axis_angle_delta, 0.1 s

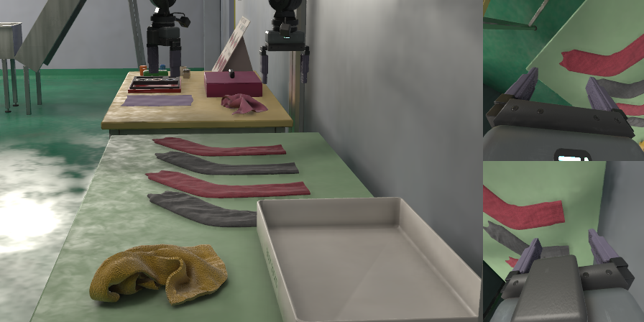R 638 -233 996, 0 0 -100, 98 -21 0, 94. L 383 26 996, 0 0 -100, 35 -94 0, 94. Base. Camera -141 -2050 1260, 33 91 -24, 94 -34 0

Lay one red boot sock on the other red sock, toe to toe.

right position: 0.0 0.0 -1.9
left position: 0.0 0.0 -1.9
base: 0.0 0.0 0.0
